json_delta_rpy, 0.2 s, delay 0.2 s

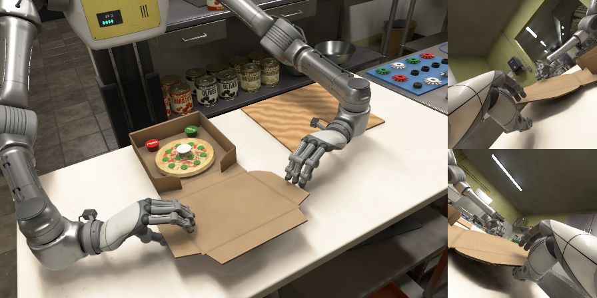R 741 -113 56, 29 77 -58, 21 54 82, 47, tips 13 19 134, 25 83 135, 6 83 135, -11 83 131. L 743 177 49, 25 -70 -67, -23 63 -75, 47, tips 13 -19 134, 25 -82 135, 7 -83 135, -11 -83 131. Base. Camera 1192 -208 579, -73 34 -60, 47 88 -8

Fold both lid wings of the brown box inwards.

{"right": {"thumb": {"thumb_x": 0.3, "thumb_y": -1.0, "thumb_z": 1.1}}, "left": {"position": {"x": 0.3, "y": 0.2, "z": -0.3}, "grip": 0.45}}
